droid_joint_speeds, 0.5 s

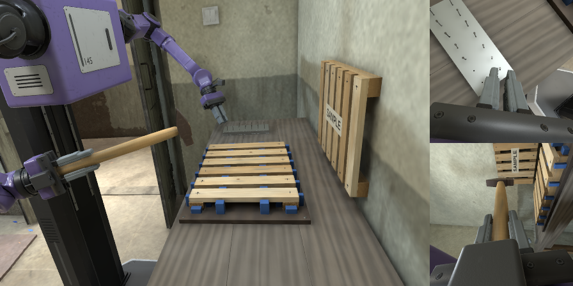R joints -13 73 86 124 91 -109 -115, 156 -192 955, 91 37 18, 22 -4 -98, 25. L joints 34 99 101 115 113 21 -64, 382 387 858, 42 -40 -82, -69 -72 0, 13. Torso joints 832. Base. Camera 554 -709 1193, -18 91 -36, 98 15 -10

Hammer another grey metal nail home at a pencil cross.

[-0.11, 0.12, -0.01, 0.14, -0.20, -0.37, 0.14, 1.00, 0.00, 0.01, 0.00, 0.01, 0.01, 0.00, -0.01, 0.86, -0.001, 0.000, 0.000, 0.000]
